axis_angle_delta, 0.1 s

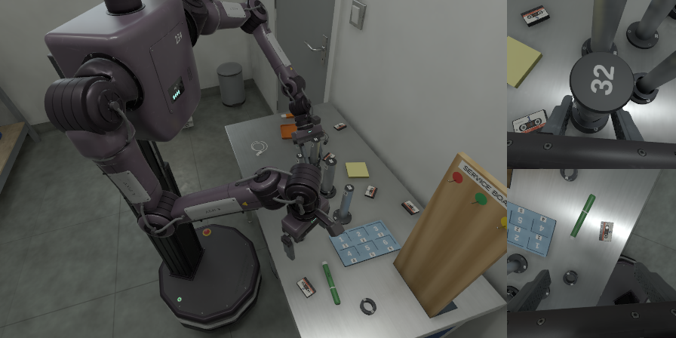R 481 -184 196, 9 2 -100, -56 -83 -7, 110. L 463 251 58, 35 -50 -79, -82 -58 0, 49. Base. Camera 488 -572 843, -22 66 -71, 97 24 -7

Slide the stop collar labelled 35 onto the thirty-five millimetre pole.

right position: -0.1 0.0 0.0
left position: 0.0 0.0 4.5; rotation: -0.33 -0.06 -0.94 0.1; gripper: 3.9
base: 0.0 0.0 0.0
